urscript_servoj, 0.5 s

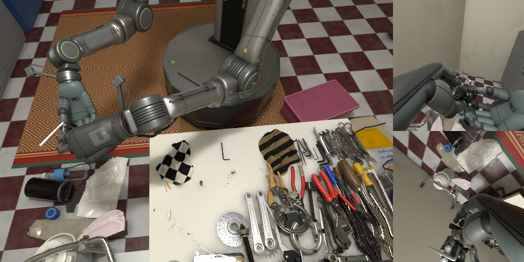R joints 29 -6 79 36 -63 134, 772 18 242, 62 78 9, 6 7 -100, 15, tips 18 39 148, 25 72 149, 5 73 149, -14 73 145, -32 75 130. L joints 30 4 85 42 -57 11, 760 57 265, 12 -70 -71, -97 8 -25, 26, tips 17 -33 148, 29 -78 149, 8 -75 149, -12 -51 66, -26 -50 60. Torso joints 392. Camera 807 519 830, -40 -34 -85, -64 77 -1
servoj([0.5072, -0.1008, 1.3804, 0.6250, -1.0958, 2.3462]) # right
rq_move(221) # right
set_thumb([0.018, 0.039, 0.148]) # right
set_index([0.025, 0.072, 0.149]) # right
set_middle([0.005, 0.073, 0.149]) # right
set_ring([-0.014, 0.073, 0.145]) # right
set_little([-0.032, 0.075, 0.130]) # right
servoj([0.5263, 0.0766, 1.4749, 0.7411, -1.0011, 0.1842]) # left
rq_move(198) # left
set_thumb([0.017, -0.033, 0.148]) # left
set_index([0.029, -0.078, 0.149]) # left
set_middle([0.008, -0.075, 0.149]) # left
set_ring([-0.012, -0.051, 0.066]) # left
set_little([-0.026, -0.050, 0.060]) # left
set_torso([0.392])

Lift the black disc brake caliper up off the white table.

servoj([0.5966, -0.0176, 1.2175, 0.8754, -1.1546, 2.1245]) # right
set_middle([0.006, 0.073, 0.149]) # right
set_little([-0.032, 0.076, 0.130]) # right
servoj([0.5263, 0.0773, 1.4764, 0.7417, -1.0019, 0.1853]) # left
rq_move(231) # left
set_thumb([0.022, -0.063, 0.138]) # left
set_index([0.026, -0.062, 0.144]) # left
set_middle([0.007, -0.061, 0.143]) # left
